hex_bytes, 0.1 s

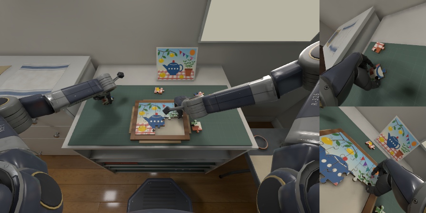R 94 562 371, 0 100 2, -18 -2 98, 23, tips 16 19 125, 15 70 125, 6 44 68, -10 41 61, -22 40 55. L -313 582 473, -2 100 2, 81 2 -58, 32, tips 15 -14 124, 15 -79 125, 6 -43 74, -10 -40 66, -21 -40 59. Base. Head 0 54. Camera 605, 0 81 59, 100 0 0

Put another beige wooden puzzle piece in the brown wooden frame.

800800800800800800E91800800800800800800800800800800800800800800800800800800800800800AA4800800800800800800800800800800800800800800800800800800800800
